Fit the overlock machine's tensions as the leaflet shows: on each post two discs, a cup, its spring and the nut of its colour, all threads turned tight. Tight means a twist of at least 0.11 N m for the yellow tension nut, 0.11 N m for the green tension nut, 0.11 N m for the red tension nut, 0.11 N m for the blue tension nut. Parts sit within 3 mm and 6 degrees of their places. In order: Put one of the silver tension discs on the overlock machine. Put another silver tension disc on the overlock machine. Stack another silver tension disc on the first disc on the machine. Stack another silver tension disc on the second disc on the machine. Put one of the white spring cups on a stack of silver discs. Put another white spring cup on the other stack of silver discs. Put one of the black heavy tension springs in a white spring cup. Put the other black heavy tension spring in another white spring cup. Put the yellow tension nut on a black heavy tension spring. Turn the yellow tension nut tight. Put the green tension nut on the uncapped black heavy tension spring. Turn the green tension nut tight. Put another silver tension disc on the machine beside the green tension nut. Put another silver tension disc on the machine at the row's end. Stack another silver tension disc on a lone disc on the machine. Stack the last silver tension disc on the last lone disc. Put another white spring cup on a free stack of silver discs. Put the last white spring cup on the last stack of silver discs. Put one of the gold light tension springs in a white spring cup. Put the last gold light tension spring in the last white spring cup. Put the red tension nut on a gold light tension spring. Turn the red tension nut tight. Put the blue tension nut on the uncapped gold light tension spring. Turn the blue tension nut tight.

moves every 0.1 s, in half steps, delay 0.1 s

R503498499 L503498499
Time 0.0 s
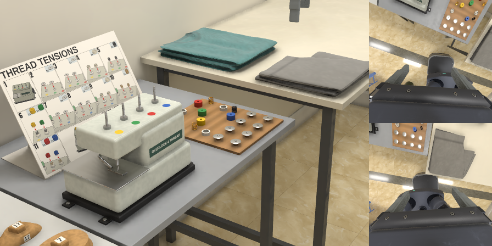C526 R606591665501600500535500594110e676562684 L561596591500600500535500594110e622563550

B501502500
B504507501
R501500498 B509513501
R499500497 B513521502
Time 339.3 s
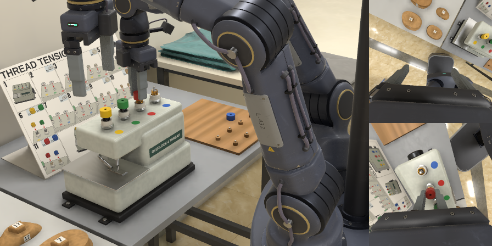C526 R467644591500600500551500414024e534571553 L458596496500600500528500596110e522563459

R504500501500546500500
R504500501500546500500
R504500501500536500500
R504500501500526500500
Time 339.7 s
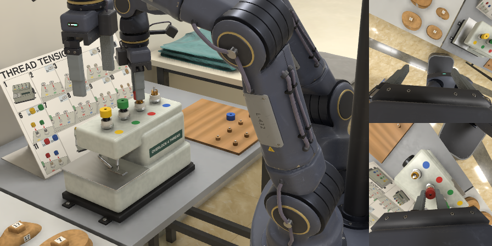C526 R467644591500600500523500403024e533572550 L458596496500600500528500596110e522563460

R504500501500518500500
R504500501500516500500
R504500501500516500500
R504500501500518500500
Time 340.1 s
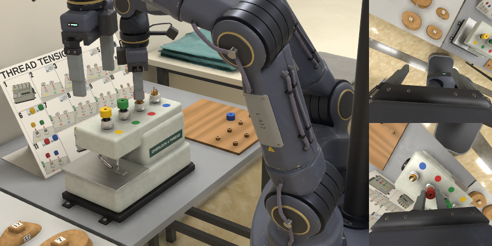C526 R467644591500600500511500401024e532573549 L458596496500600500528500596110e522563459

R504500501500518500500
R504500501500516500500e492510488
R502498501500498500500e497500501
hold
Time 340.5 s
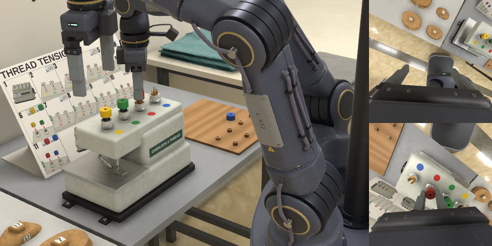C526 R467643591500600500504500400024e532574548 L458596496500600500528500596110e522563459

hold
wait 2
R502498501500498500513
hold
hold
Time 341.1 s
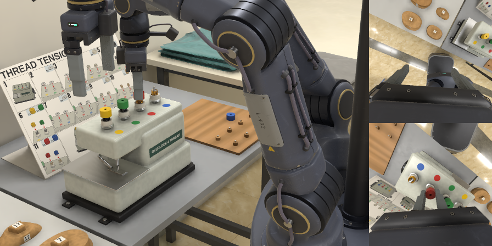C526 R467643591500600500505500400025e532573548 L458596496500600500528500596110e522563459

hold
R502500501500492500500
R502500501500458500500
R504500501500422500500
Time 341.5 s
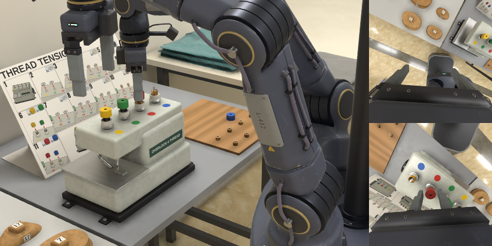C526 R467644591500600500526500403037e533573550 L458596496500600500528500596110e522563459

R504498501500402500500
R502498501500400500500
R502498501500400500500
R503496499500406500500
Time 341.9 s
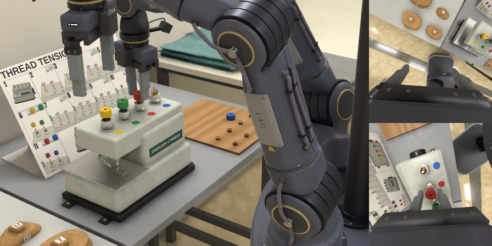C526 R467644591501600500583499445037e536568558 L458596496500600500528500596110e522563459

R503488499499440502500
R503478503499476502500
R513468516500496500500e509496505
R525464531500500500500
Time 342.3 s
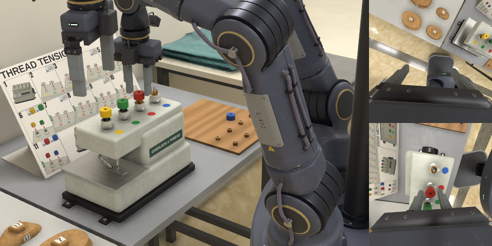C526 R468640592500600500592500462037e539566562 L458596496500600500528500596110e522563459

R541474551500492500500
R555490570500482500500
R564502581500474500500
R565506584500468500500
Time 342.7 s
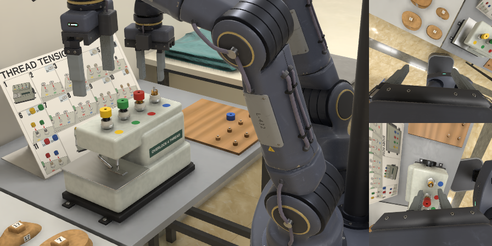C526 R480637608500600499597500475037e547563570 L458596497500600500528500596110e522563460

R562512581501466498500
R562516581501464498500
R563524579500464500500
R561528578502464501500
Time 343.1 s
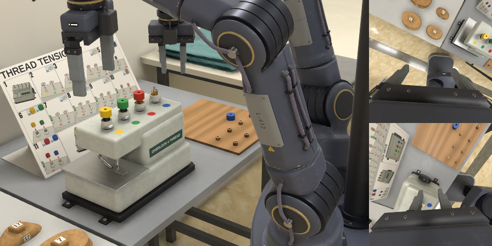C526 R491640622500600499600500498037e554561581 L458596497500600500528500596110e522563460

R558534575502464501500
R556540572500464500500
R557548570500464500500
R555552570502464501500
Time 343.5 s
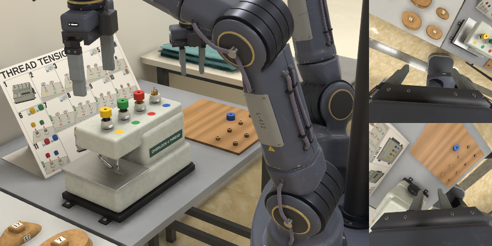C526 R504651640500600499596500527037e558561590 L458596497500600500528500596110e522563460

R552556566502464501500
R549558563503464499500
R550562566501464498500
R549562563500464500500
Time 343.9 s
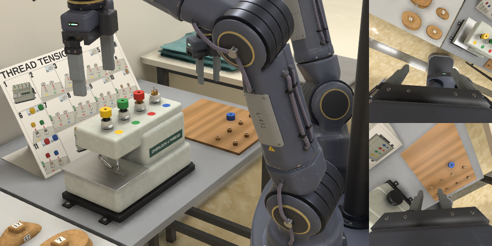C526 R513662651501600500588500548037e554564598 L458596497500600500528500596110e522563460

R549564563500464500500
R550564561502462501500
R548562560502462501500
R547562558502464501500
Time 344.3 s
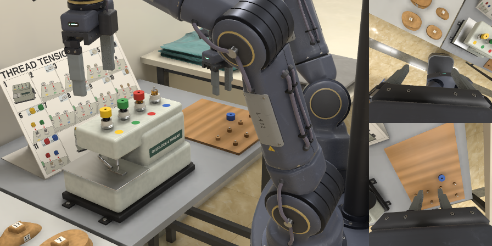C526 R524677666500600500569500572037e549570608 L458596497500600500528500596110e522563460

R535562545500470500500
R521558525500476500500e476532536
R509544510e479522522
R504524501502496501500e488512510
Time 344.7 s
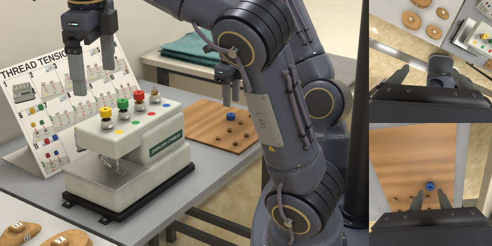C526 R528688671501600499559500581037e545576616 L458595497500600500528500596110e522563460

R501512498
R501506498
hold
hold
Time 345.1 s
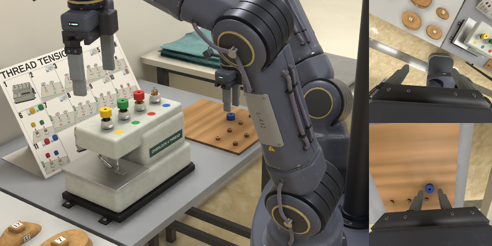C526 R528690671500600500559500581037e544577617 L458595497500600500528500596110e522563460

R503498499
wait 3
R501498498
hold
R501498496
hold
R501498498
hold
hold
R501506498
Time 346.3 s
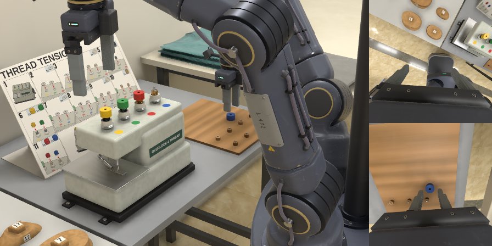C526 R528689671500600500559500581037e544577616 L458596497500600500528500596110e522563460

R500514496
R500524496
R501532498
R501528498
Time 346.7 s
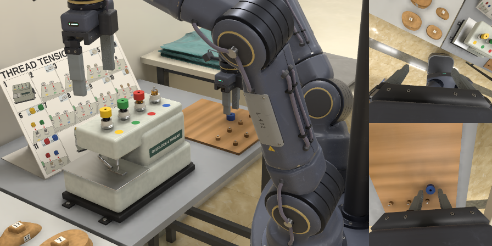C526 R528694670501600500559500581037e542579618 L458596497500600500528500596110e522563460

R501518498
R501508498
hold
hold
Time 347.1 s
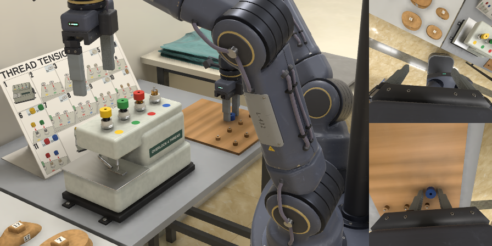C526 R528697670500600500559500581037e541580619 L458595497500600500528500596110e522563460

R500498500500500500481
hold
hold
R503498499
hold
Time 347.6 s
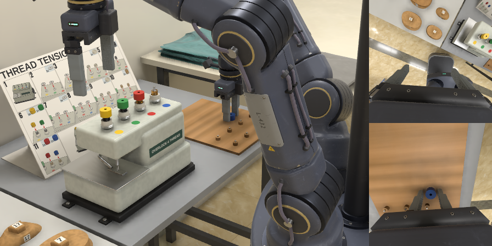C526 R528697670501600500559500581026e541580620 L458596497500600500528500596110e522563460

hold
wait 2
R501488498499500502490
R501474498
R496450492
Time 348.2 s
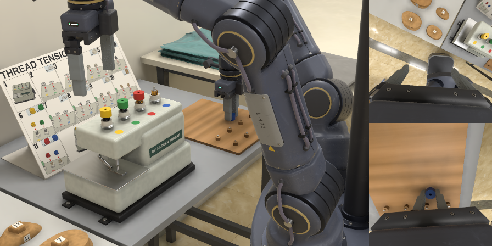C526 R528695670500600499559501581025e542579619 L458596497500600500528500596110e522563460

R489432483
R475424463
R461426445
R452432433
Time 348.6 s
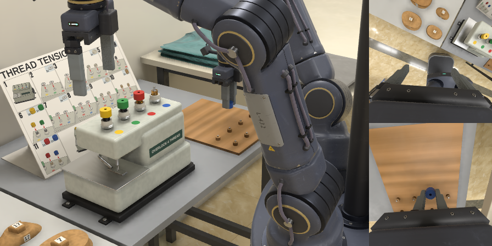C526 R523681664500600500559500581024e548571610 L458595497500600500528500596110e522563460

R449432430
R449436430e522472453
R448434427
R448434427
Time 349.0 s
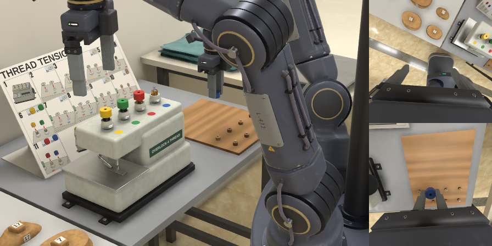C526 R513668651500600500559500581024e554565599 L458595497500600500528500596110e522563460

R449434430
R449434430
R447436429
R447438429
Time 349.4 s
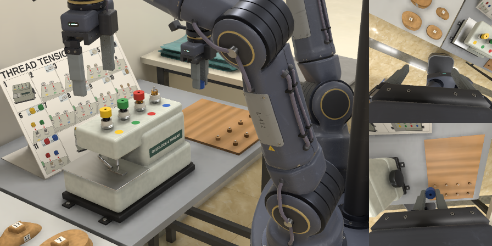C526 R500653635500600500559500581024e559562594 L458596497500600500528500596110e522563460

R447440429
R446442427
R445446424
R443452419
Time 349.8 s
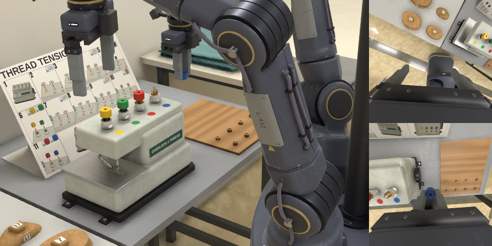C526 R490642622500600500559500581024e558561589 L458596497500600500528500596110e522563460

R444464422e465502462
R449482430
R458496442
R475508465
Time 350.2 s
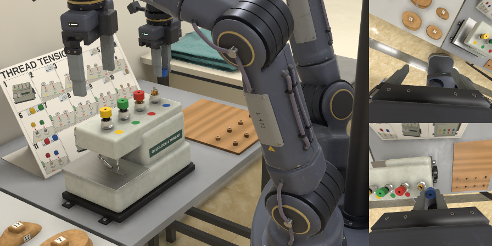C526 R478636606500600500559500581024e551562582 L458596496500600500528500596110e522563460

R489514483
R500512496
R501506498
hold
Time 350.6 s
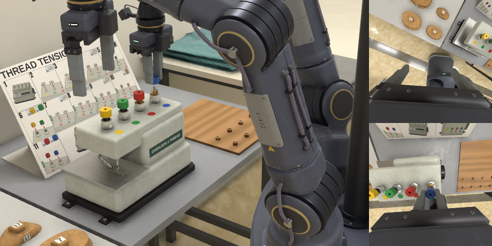C526 R476639603500600500559500581024e549562581 L458596497500600500528500596110e522563459

hold
R502500501
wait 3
R503500499
R504502500
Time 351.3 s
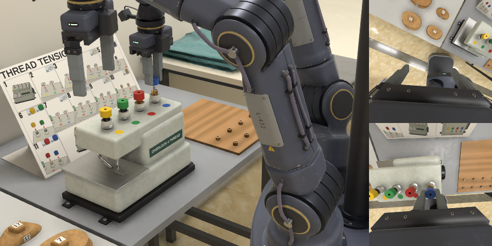C526 R476639603500600500559500581024e549562581 L458596496500600500528500596110e522563460

R504504500
R503508499
R503510499
R502510501
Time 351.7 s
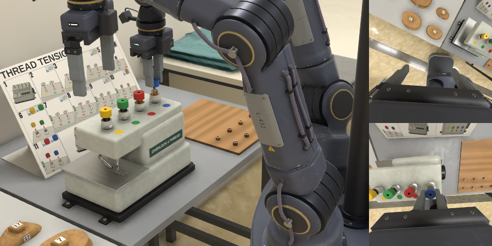C526 R476641602500600500559500581024e549562581 L458596496500600500528500596110e522563460

R502508501
R502510501
R503508499
R502498501
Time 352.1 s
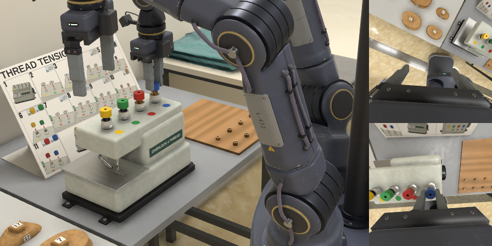C526 R476643603500600500559500581024e548562581 L458596496500600500528500596110e522563460

hold
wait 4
R502498501500506500500
R502498501500540500500
R502498501500578500500
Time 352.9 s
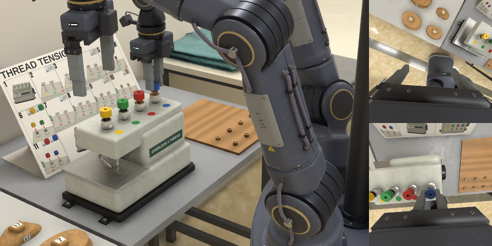C526 R476643602500600500567500574024e548562581 L458596496500600500528500596110e522563460

R502498501500598500500
R502498501500600500500
R502500501500600500500e486504463
R502500501500602500500
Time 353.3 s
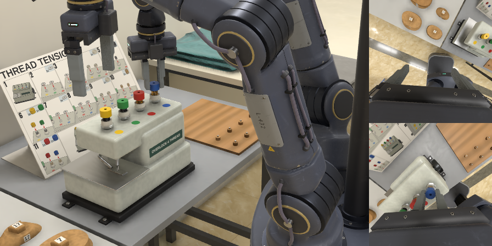C526 R476643602500600500600500502024e546563574 L458596496500600500528500596110e522563460

R502500501500602500500
R504500501500602500500
R504500501500602500500
R504500501500600500500
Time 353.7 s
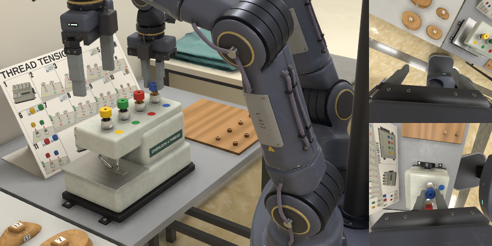C526 R476643602500600500575500434024e543564567 L458596496500600500528500596110e522563460

R504500500500602500500e475516452
R504500500500600500500
R504500500500600500500
R504500500500602500500
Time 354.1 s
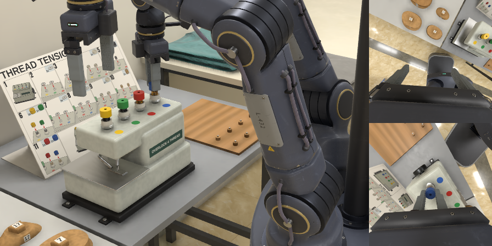C526 R475643603500600500512500401024e538567557 L458596496500600500528500596110e522563459

R504500500498602499500
R504500500498594499500
R504500500500560500500
R505500498500524500500
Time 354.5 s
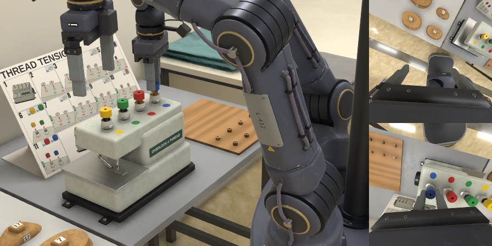C526 R475643603500600501459500409024e533572550 L458596496500600500528500596110e522563459

hold
hold
R502498501500500500500
hold
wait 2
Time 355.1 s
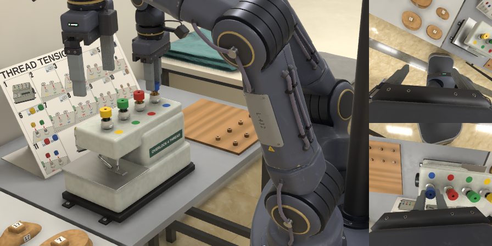C526 R475643603500600501458500409024e533572550 L458596496500600500528500596110e522563459

R503498499500498500510
R503498499500500500509
R503498499500500500500
hold
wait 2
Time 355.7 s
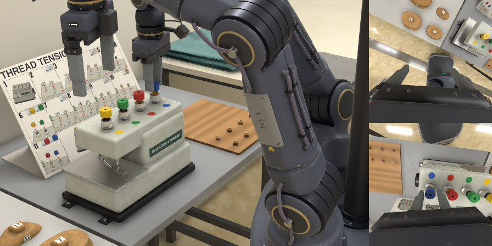C526 R476643603500600501458501409033e533572550 L458596496500600500528500596110e522563459

hold
R502500501500486500500
R504500500498468499500
R504500500498440499500
R504500501500412500500
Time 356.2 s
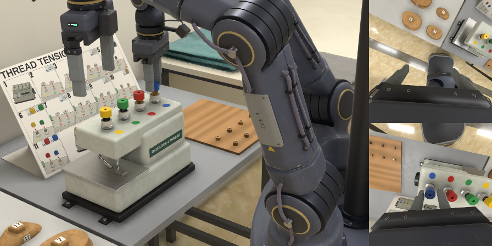C526 R476643602500600500480500402033e535570553 L458596496500600500528500596110e522563459

R502498501502394501500
R502498501500388500500
R502498501500390500500
R502498501500390500500
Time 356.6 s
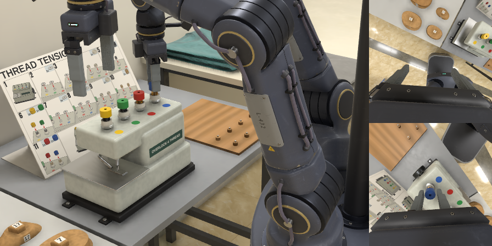C526 R476643602500600500546500411033e541565563 L458596496500600500528500596110e522563459

R502498501500390500500
R503498499500390500500
R503498499500390500500
R503500499500388500500e512494536
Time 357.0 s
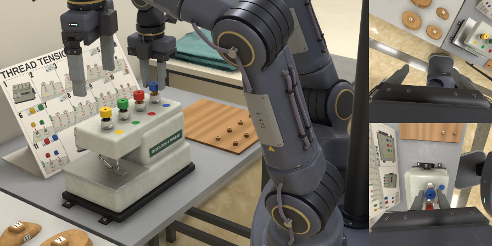C526 R476643602500600500596500471033e545563572 L458596496500600500528500596110e522563459

R502500501500390500500
R502498501500390500500
R502498501500390500500
R503498499500388500500
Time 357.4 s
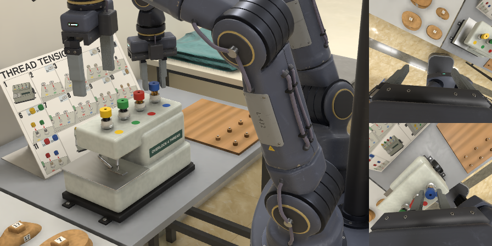C526 R476643603500600500587500550033e548562580 L458596496500600500528500596110e522563459

R503498499500390500500
R502498501500390500500e504502523
R502500501500390500500
R501500498500390500500
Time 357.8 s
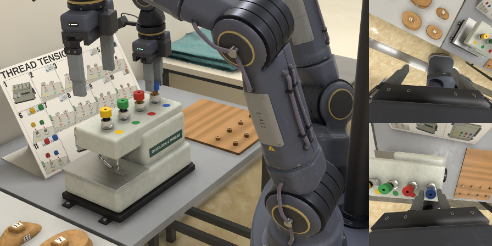C526 R476643603500600500525500597033e549562585 L458596497500600500528500596110e522563459

R503498499500388500500
R502498501500388500500
R502498501502392501500
R502498501502392501500
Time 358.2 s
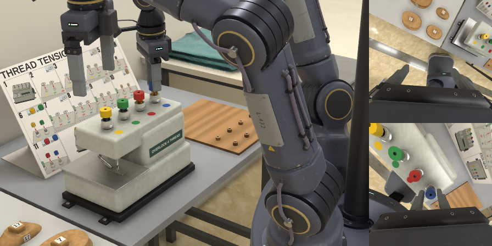C526 R476643603500600500448500585033e550563590 L458596497500600500528500596110e522563459

R503498499500390500500
R503500499500390500500e500504511
R501500498500388500500
R503498499500388500500
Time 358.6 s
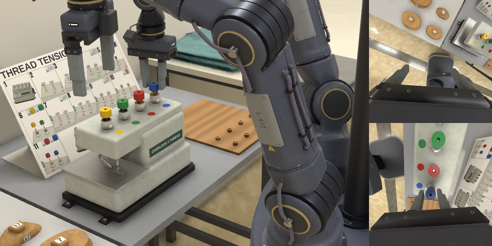C526 R476643603500600500402500522033e551564593 L458596497500600500528500596110e522563460

R502498501500390500500
R502498501500394500500
R502498501502428501500
R502498501499466502500
